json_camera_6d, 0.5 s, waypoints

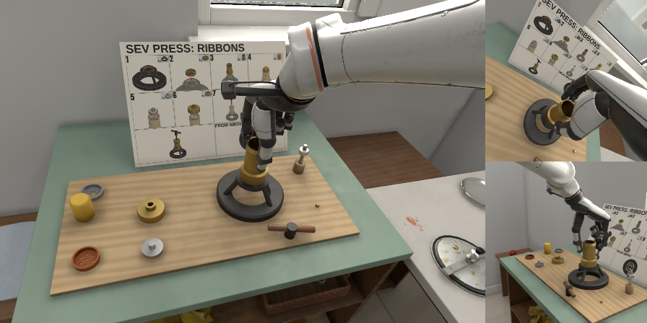R 31 -24 654, -9 76 65, -18 -65 74, 59, tips 21 26 177, 34 106 178, 9 106 178, -14 57 94, -30 55 84. Camera 559, 10 -75 -65
{"arm": {"position": [0.031, -0.024, 0.654], "rotation": [-0.979, 0.054, -0.195, -0.183, -0.650, 0.738], "gripper": 0.059, "thumb": [0.021, 0.026, 0.177], "index": [0.034, 0.106, 0.178], "middle": [0.009, 0.106, 0.178], "ring": [-0.014, 0.057, 0.094], "little": [-0.030, 0.055, 0.084]}}

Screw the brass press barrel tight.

{"arm": {"position": [0.030, -0.025, 0.655], "rotation": [-0.704, 0.406, -0.583, -0.704, -0.511, 0.493], "gripper": 0.059, "thumb": [0.021, 0.026, 0.177], "index": [0.034, 0.106, 0.178], "middle": [0.009, 0.107, 0.178], "ring": [-0.014, 0.057, 0.094], "little": [-0.030, 0.056, 0.084]}}
